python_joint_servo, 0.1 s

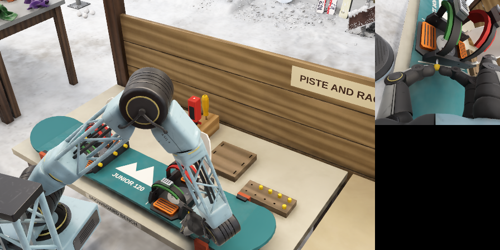R joints 75 43 -1 121 51 66 -114, 352 -359 88, 58 59 -56, 80 -30 52, 7, tips 0 -17 158, 30 110 169, 0 13 160, -30 110 169. Torso joints 544. Base. Camera -652 -810 1239, 75 33 -58, 36 -93 -6
arm.servo_j([1.311, 0.743, -0.016, 2.116, 0.898, 1.151, -1.983])
arm.gripper.move(0.007)
arm.move_thumb(0.000, -0.017, 0.158)
arm.move_index(0.030, 0.110, 0.169)
arm.move_middle(0.000, 0.013, 0.160)
arm.move_ring(-0.030, 0.110, 0.169)
torso.move(0.544)
base.move(0.000, 0.000, 0.000)

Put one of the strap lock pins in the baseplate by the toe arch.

arm.servo_j([1.309, 0.742, -0.014, 2.120, 0.901, 1.147, -1.984])
arm.gripper.move(0.000)
arm.move_thumb(0.000, -0.015, 0.157)
arm.move_index(0.030, 0.116, 0.164)
arm.move_middle(0.000, 0.009, 0.158)
arm.move_ring(-0.030, 0.116, 0.164)
